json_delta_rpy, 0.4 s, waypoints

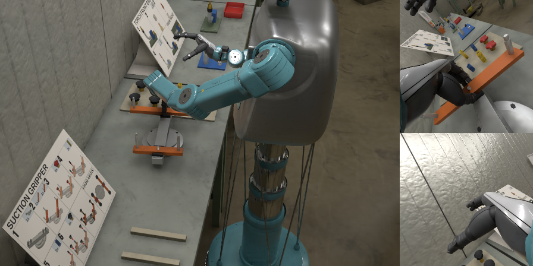R 402 -314 1100, 88 46 -9, 46 -81 38, 96, tips 15 -12 123, 21 106 124, 4 106 125. L 429 -133 922, 0 0 -100, -8 100 0, 27, tips 15 -25 124, 24 -66 126, 7 -66 126. Base. Camera 20 1511 2167, 13 -77 -63, -99 -17 1

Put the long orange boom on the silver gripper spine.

{"right": {"position": {"x": 0.2, "y": 0.0, "z": 0.1}}, "left": {"position": {"x": 0.6, "y": 0.2, "z": 2.0}, "rotation": {"roll": 0.1, "pitch": 0.0, "yaw": 0.5}, "grip": 0.38, "thumb": {"thumb_x": 0.0, "thumb_y": 5.9, "thumb_z": 0.0}, "index": {"index_x": 0.1, "index_y": -7.7, "index_z": 0.0}, "middle": {"middle_x": 0.0, "middle_y": -8.3, "middle_z": -0.1}}, "base": {"forward": -0.7, "left": 0.0, "turn_left": 0.0}}
